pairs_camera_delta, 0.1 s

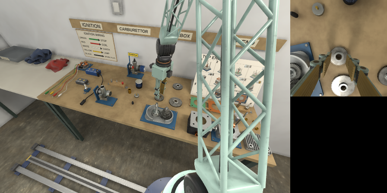R 105 -25 889, 0 70 71, 61 -56 56, 49. Base. Camera 669, 0 -70 -71

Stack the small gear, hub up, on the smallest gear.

position x=+1 y=+9 z=+11 rotation rx=-0.1 ry=+0.0 rz=+0.0 | base forward=+0 left=+0 turn_left=+0.0
